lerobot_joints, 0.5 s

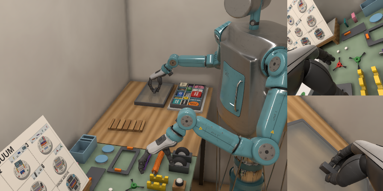R joints -22 39 36 92 44 -50 4, 317 -620 818, 3 -2 -100, 88 -47 3, 13, tips 15 33 125, 24 61 126, 6 61 126. L joints 27 25 -20 107 17 -83 25, 523 239 907, 0 0 -100, -100 0 0, 96, tips 15 12 123, 21 -106 124, 4 -106 125. Torso joints 346. Base. Camera 758 1203 1668, -18 -89 -43, -98 21 -3
{"right_j1.pos": -22.5, "right_j2.pos": 39.1, "right_j3.pos": 35.8, "right_j4.pos": 92.4, "right_j5.pos": 44.1, "right_j6.pos": -49.6, "right_j7.pos": 3.9, "right_grip.pos": 14, "right_thumb_x.pos": 15.3, "right_thumb_y.pos": 32.8, "right_thumb_z.pos": 125.5, "right_index_x.pos": 24.2, "right_index_y.pos": 61.0, "right_index_z.pos": 125.8, "right_middle_x.pos": 6.4, "right_middle_y.pos": 61.3, "right_middle_z.pos": 125.9, "left_j1.pos": 27.2, "left_j2.pos": 25.1, "left_j3.pos": -19.6, "left_j4.pos": 107.0, "left_j5.pos": 17.4, "left_j6.pos": -83.4, "left_j7.pos": 24.6, "left_grip.pos": 100, "left_thumb_x.pos": 15.2, "left_thumb_y.pos": 12.0, "left_thumb_z.pos": 123.1, "left_index_x.pos": 21.2, "left_index_y.pos": -105.6, "left_index_z.pos": 124.2, "left_middle_x.pos": 4.1, "left_middle_y.pos": -106.2, "left_middle_z.pos": 125.3, "t1.pos": 345.7, "forward.pos": 0.0, "left.pos": 0.0, "turn_left.pos": 0.0}

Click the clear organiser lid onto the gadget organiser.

{"right_j1.pos": -25.5, "right_j2.pos": 40.1, "right_j3.pos": 40.0, "right_j4.pos": 98.2, "right_j5.pos": 45.2, "right_j6.pos": -54.2, "right_j7.pos": 6.1, "right_grip.pos": 0, "right_thumb_x.pos": 17.3, "right_thumb_y.pos": 57.0, "right_thumb_z.pos": 116.4, "right_index_x.pos": 21.8, "right_index_y.pos": 48.7, "right_index_z.pos": 121.3, "right_middle_x.pos": 5.5, "right_middle_y.pos": 50.0, "right_middle_z.pos": 120.4, "left_j1.pos": 27.1, "left_j2.pos": 25.1, "left_j3.pos": -19.5, "left_j4.pos": 107.0, "left_j5.pos": 17.4, "left_j6.pos": -83.4, "left_j7.pos": 24.6, "left_grip.pos": 100, "left_thumb_x.pos": 15.2, "left_thumb_y.pos": 11.9, "left_thumb_z.pos": 123.1, "left_index_x.pos": 21.2, "left_index_y.pos": -105.6, "left_index_z.pos": 124.3, "left_middle_x.pos": 4.1, "left_middle_y.pos": -106.1, "left_middle_z.pos": 125.3, "t1.pos": 345.7, "forward.pos": 0.0, "left.pos": 0.1, "turn_left.pos": 0.0}
